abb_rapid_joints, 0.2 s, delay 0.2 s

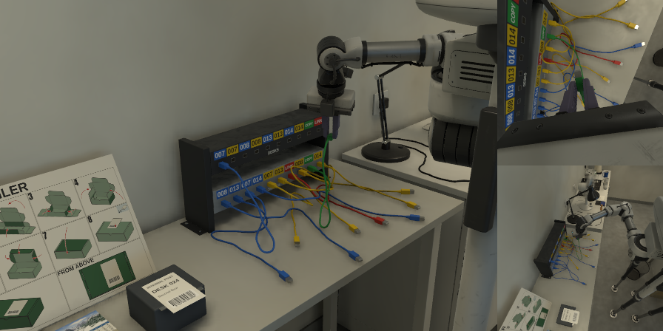R joints 76 102 -84 121 -93 91 -72, 675 -152 1011, 17 -22 -96, -89 -46 -5, 13. Torso joints 665. Camera -183 848 1457, 71 -60 -38, -65 -76 -3
MoveAbsJ [76.2,101.8,-83.8,120.8,-93.0,91.3,-71.7], vmax, fine, tool0;
g_MoveTo 13.0;
Set_torso [664.7];

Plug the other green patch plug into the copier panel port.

MoveAbsJ [81.3,97.8,-83.3,116.6,-95.3,84.8,-110.5], vmax, fine, tool0;
g_MoveTo 0.0;
